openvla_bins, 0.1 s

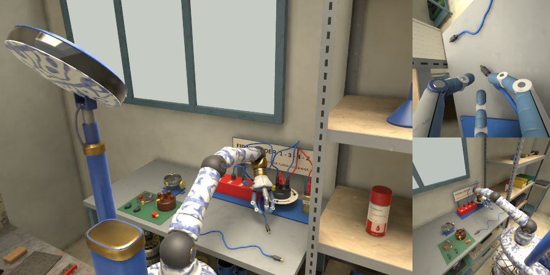R 252 310 1408, 8 93 -35, 0 35 94, 27, tips 0 -21 147, 19 11 147, -18 10 146. Base. Camera 879, -5 -93 -36

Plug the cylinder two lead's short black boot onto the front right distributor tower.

128 129 128 128 128 128 48 128 128 128 128 128 128 128 128 128 128 128 128
